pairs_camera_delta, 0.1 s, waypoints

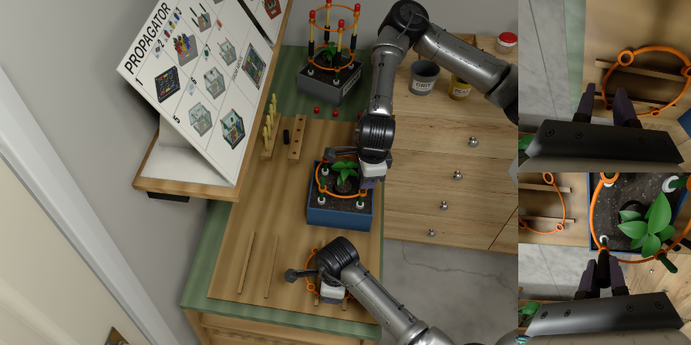R 276 20 1121, 6 64 77, -6 -77 64, 19. L 179 295 1076, 6 63 77, 19 -77 61, 30. Base. Camera 1093, -7 -63 -77

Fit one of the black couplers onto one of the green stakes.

R: position x=+0 y=+0 z=+1 rotation rx=+0.2 ry=+0.1 rz=-0.8 grip=+15 | L: position x=+0 y=-1 z=+0 rotation rx=+0.5 ry=+0.4 rz=-0.3 | base forward=+0 left=+0 turn_left=+0.0
